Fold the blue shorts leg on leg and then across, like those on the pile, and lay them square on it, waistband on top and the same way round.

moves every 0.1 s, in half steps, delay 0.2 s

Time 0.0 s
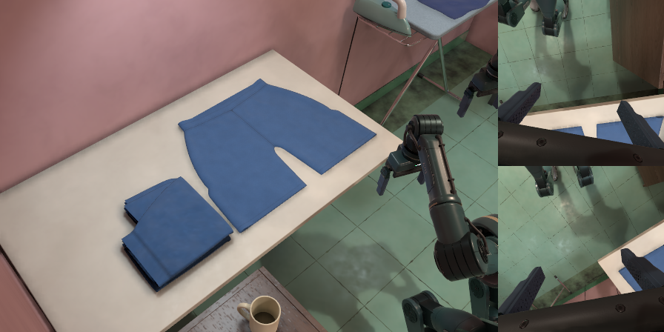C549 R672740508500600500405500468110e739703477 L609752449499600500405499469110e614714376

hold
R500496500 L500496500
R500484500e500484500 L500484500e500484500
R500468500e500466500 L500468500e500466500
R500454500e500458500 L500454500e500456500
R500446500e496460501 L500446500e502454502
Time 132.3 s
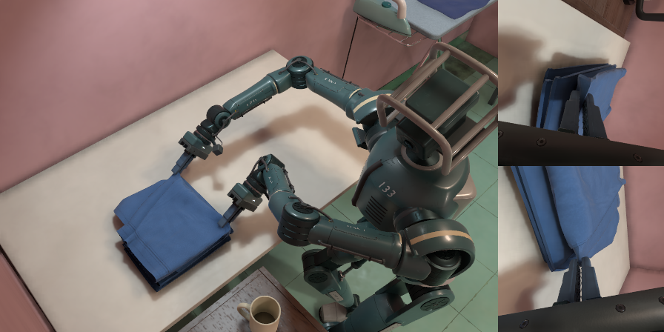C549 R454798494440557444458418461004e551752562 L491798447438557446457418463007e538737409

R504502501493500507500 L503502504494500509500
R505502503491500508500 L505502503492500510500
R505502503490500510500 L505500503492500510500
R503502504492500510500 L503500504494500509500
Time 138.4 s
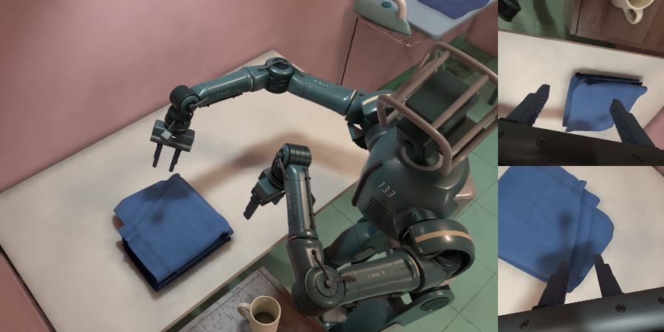C549 R449771474469589467405470511036e530732532 L518761436469595504426479436090e543724361

R477514449482524499500 L511498480504502501507
R479514451481524497500 L509498484504500501500
R480516455481524497500 L508498486506500501505
R482516457482524499500 L506498489506502501500
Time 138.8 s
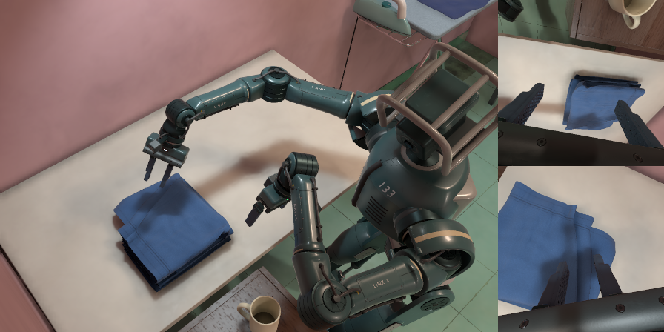C549 R444774463464585461408475532036e527735526 L520760431468595508425481436105e545725354

R482516458482524499500e494504479 L506500489504502501500
R482520455482524501500e496508478 L506500489502500502500
R479520453482526503500 L504500489502500502500
R481524453480524504500 L504500489502500502500
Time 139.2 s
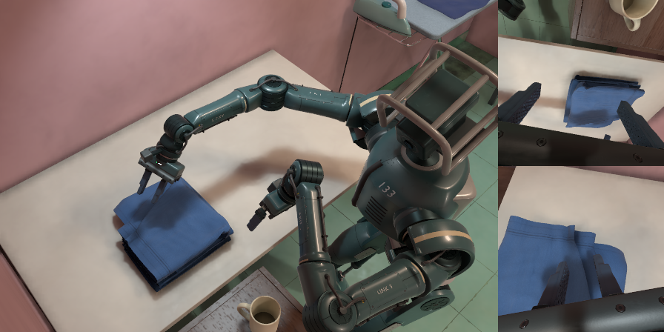C549 R440778453458579457416483551036e526737520 L522760428467594512425482436110e548727350

R482526457480524504500 L504500489502500502500
R483528460482524503500 L503500493
R485526462482524503500 L503500493
R488526470484522503500 L501500496502500502500
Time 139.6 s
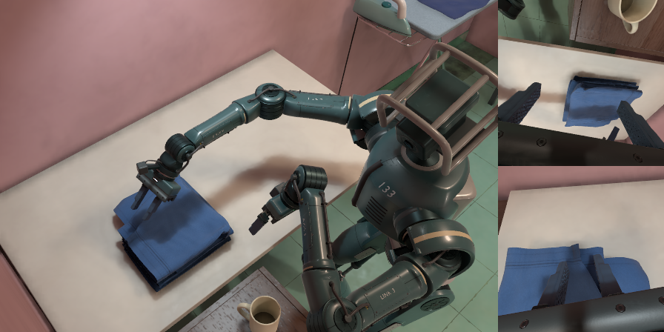C549 R436783443448572455427490568036e524741514 L523760426466593514426482436110e549728346

R492522477486518502500 L502500498
R495514485490512502500 L500500498
R498510488492508501500
hold
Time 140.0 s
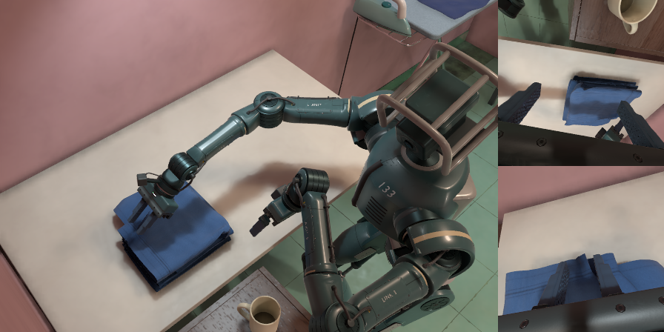C549 R433788436439566456440497580036e524744510 L523760425465593515426483435110e550728345

hold
R498500500
hold
hold
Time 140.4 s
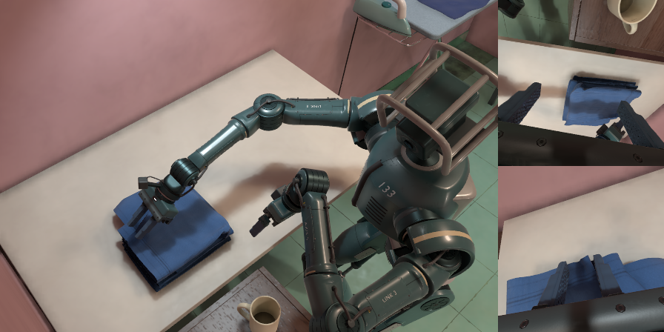C549 R433790435437564456442500582036e524745509 L523760425465593515426483435110e550728345

R498506500500502500500
R496510499
R493514497
R491516497
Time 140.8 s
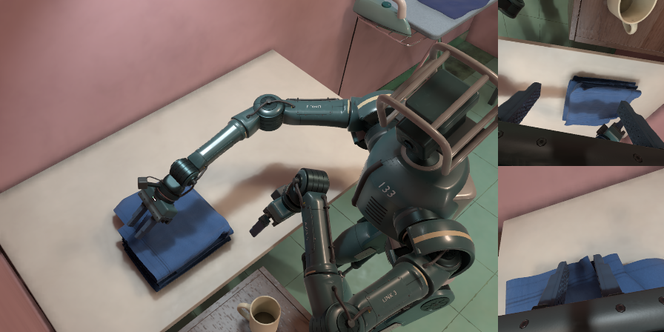C549 R433790435437564456443500582036e524745508 L523760425465593515426483435110e550728345

R491520497
R491520497
R495520495
R497518496
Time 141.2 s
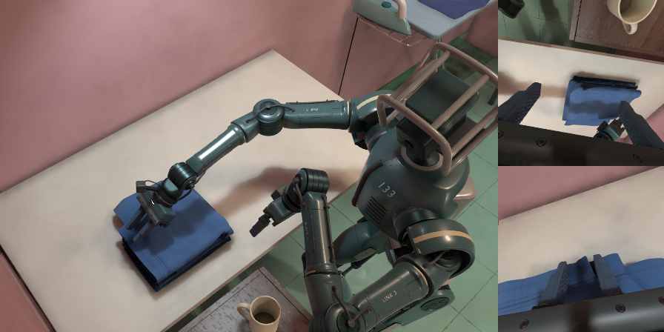C549 R431794434437564456443500582036e524748505 L523760425465593515426483435110e550728345

R498516498
R498512498
R498510498
R498506500500500500495
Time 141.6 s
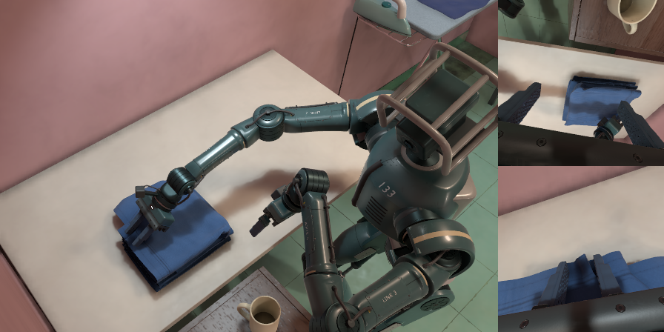C549 R430798434437564456443500582036e524750503 L523760425465593515426482435110e550728345

R498504502
R498502502500500500490
R496500503
R497500505500500500493
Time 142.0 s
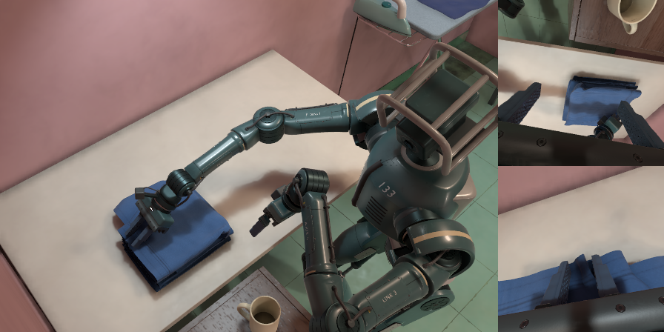C549 R430799434437564456443500582031e524751502 L523760425465593515426483435110e550728345

R497502505
R497502505500500498494
R498500502
R498500502500500500494
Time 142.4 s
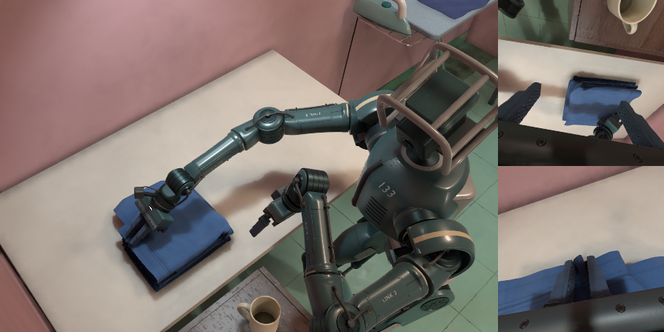C549 R429799434437564456443500582019e524752502 L523760425465593515426483435110e550728345

R498500502500500502494
R498500502500500500495
hold
R498500500
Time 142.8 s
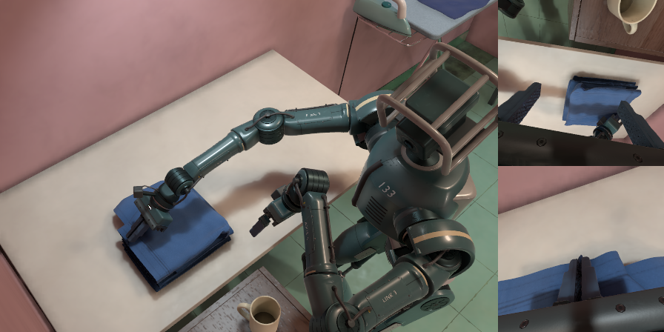C549 R429799435437564456443500582004e524752502 L523760425465593515426483435110e550728345

hold
hold
hold
R500498500
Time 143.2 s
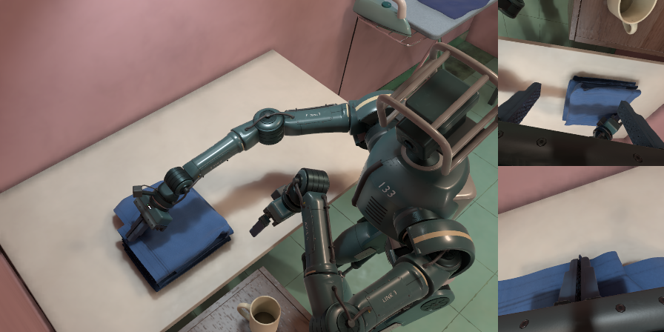C549 R428799435437564456443501582003e524752501 L523760425465593515426483435110e550728345

R498496502
R497496505500502500500
R497494505
R497494505500502500500
R497494505500502500500
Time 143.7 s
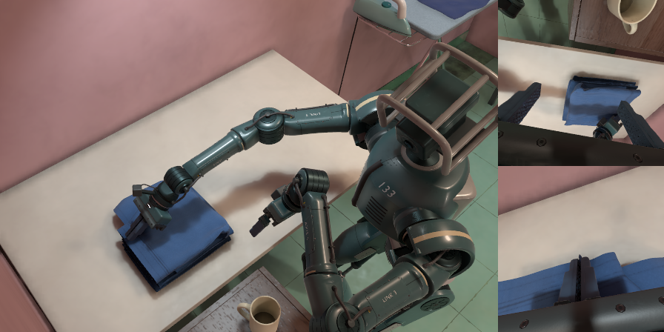C549 R428798436437564456444501583003e524752502 L523760425465593515426483435110e550728345

R495494505500504500500
R495494507
R495496507500502500500
R494498509500502500500
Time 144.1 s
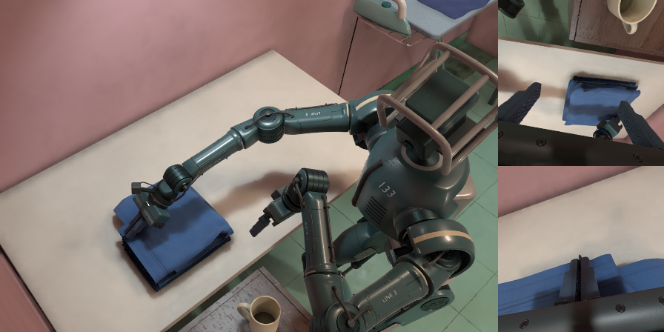C549 R427797437436564458445501584003e524751502 L523760425465593515426483435110e550728345

R493500507500504500500
R493502507
R494502509500502502500
R494502509500502500500
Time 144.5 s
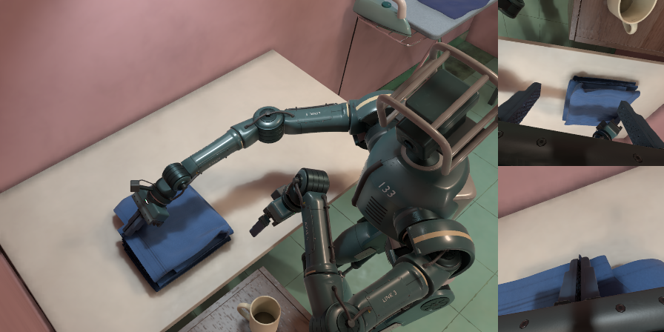C549 R426797438435564459447501585003e524751502 L523760425465593515426483435110e550728345

R496502509500502500500
R495502507500502500500
R495502507
R496502503500502500500
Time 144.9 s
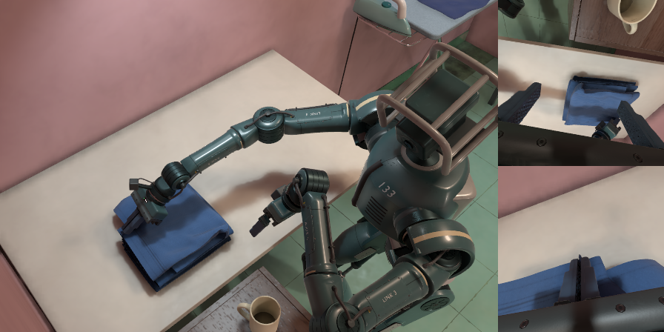C549 R425797440435564460448500585003e524751502 L523760425465593515426483435110e550728345

R498502502
hold
hold
hold
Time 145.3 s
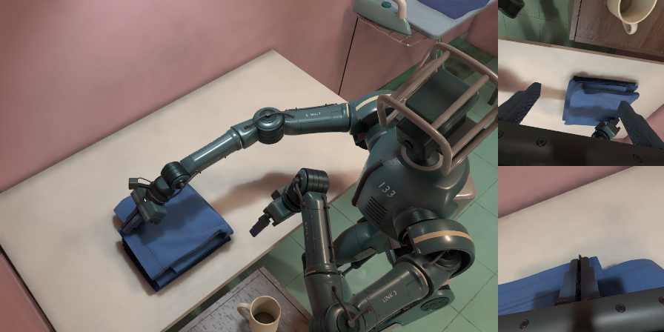C549 R424798441434564461449500586003e524751501 L523760425465593515426483435110e550728345

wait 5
R496504503500502500511
R495508505500504500519
R493508507500504500500
R492506510500504500508
R492502510500506500500
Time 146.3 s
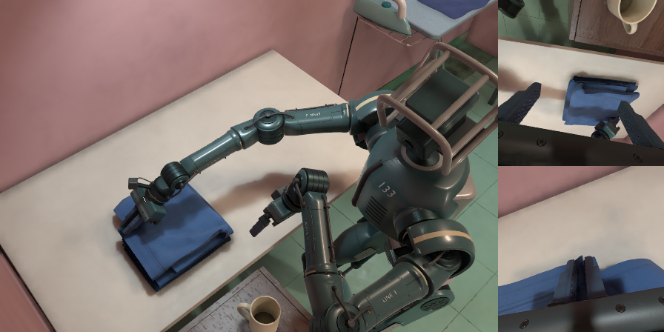C549 R424798442434564461450500587017e524752501 L523760425465593515426483435110e550728345

R492502510
R490500512500504500500
R490500514500506500500
R491498516
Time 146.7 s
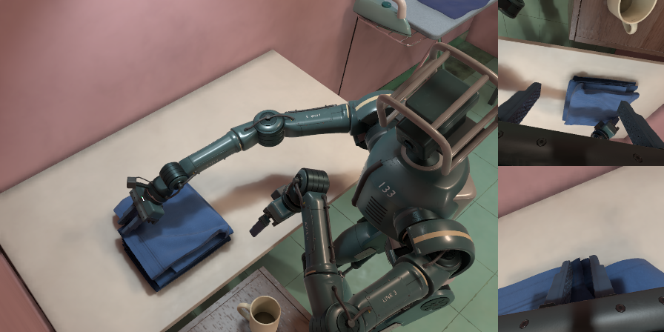C549 R422799444432564464453500588025e524752499 L523760425465593515426483435110e550728345

R490494514500504500500
R492488514
R498476511502502498500
R504462513
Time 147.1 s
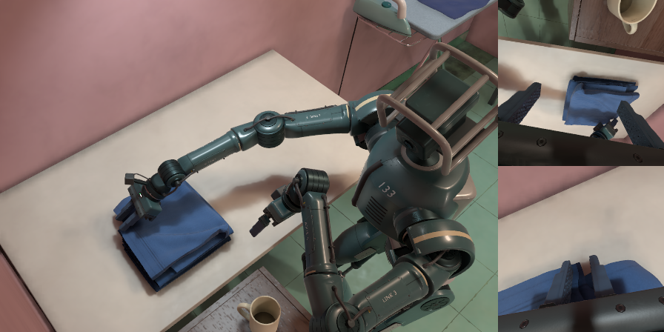C549 R420799447431564466456500590025e524752498 L523760425465593515426482435110e550728345

R511450516503498495500
R522446522503498493500
R533448525503498491515
R540452531504498491500
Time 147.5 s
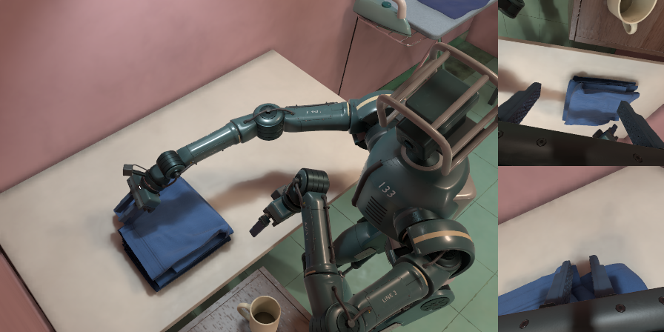C549 R420791450432566467456500590025e524747503 L523760425465593515426483435110e550728345

R543454533505498493522
R545458535503498493500
R547462536503496493517
R549462536503496491500
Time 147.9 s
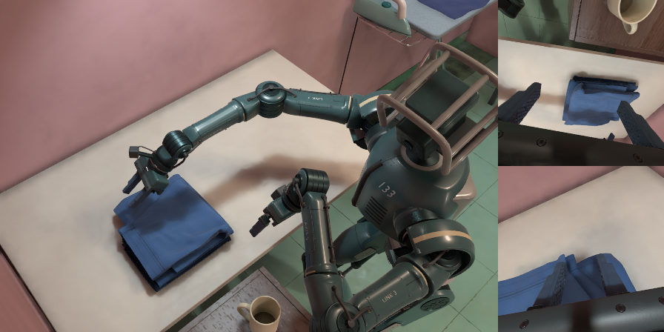C549 R429780456437571468455500589048e525738517 L523760425465593515426483435110e550728345

R551466536503498491517e522468553
R553468537504498491500
R555472537506496489516
R557474536506496489500
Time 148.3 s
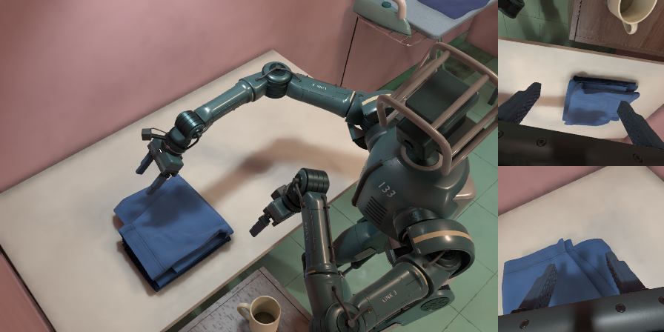C549 R439772464441574469453500588074e529732531 L523760425465593515426483435110e550728345

R557478536506496489516
R559478536504498489500
R559480534504498491511
R559482534504498491500
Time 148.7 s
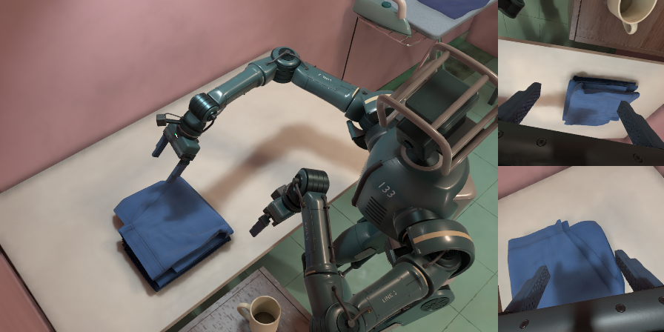C549 R452766473448580471451500587098e535727541 L523760425465593515426483435110e550728345

R559482534504498491500
R552486531504498491500
R541490525503498493500
R529494517503498495500
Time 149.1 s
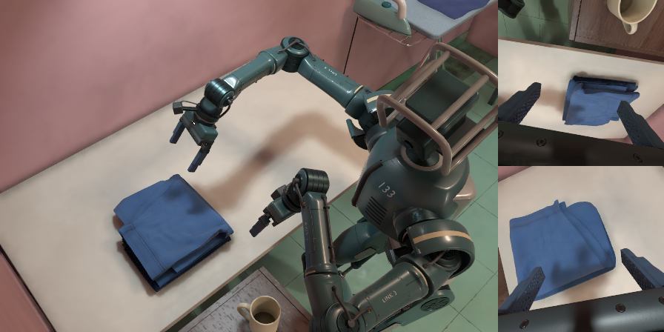C549 R465762481453584473450500587109e542725550 L523760425465593515426483435110e550728345

R523496512
R511498506
R504500501500500498500
hold
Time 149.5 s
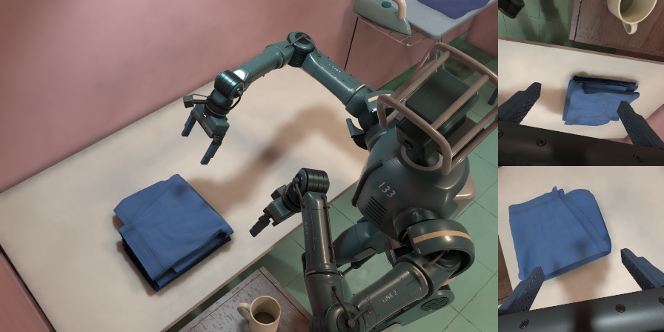C549 R472760485456586474449500586109e546724555 L523760425465593515426483435110e550728345

hold
hold
hold
hold
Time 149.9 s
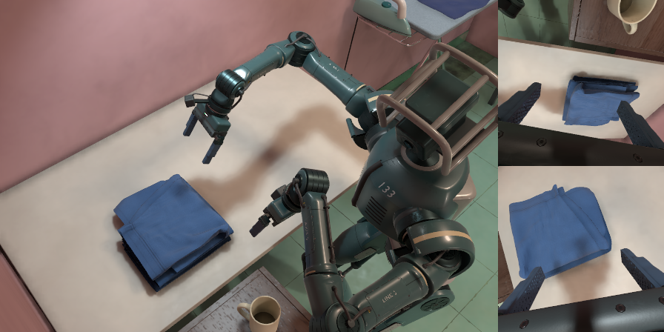C549 R473760485457586474449500586109e546724555 L523760425465593515426483435110e550728345

hold
hold
hold
hold
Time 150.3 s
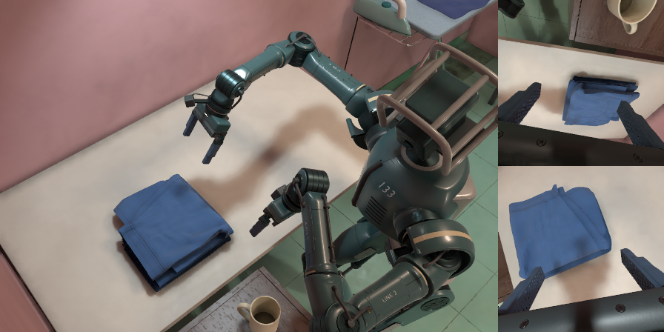C549 R473760485457586474449500586109e546724555 L523760425465593515426483435110e550728345

hold
hold
hold
hold
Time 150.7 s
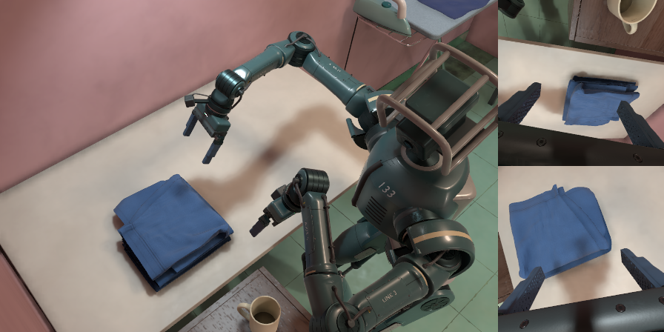C549 R473760485457586474449500586109e546724555 L523760425465593515426483435110e550728345

done
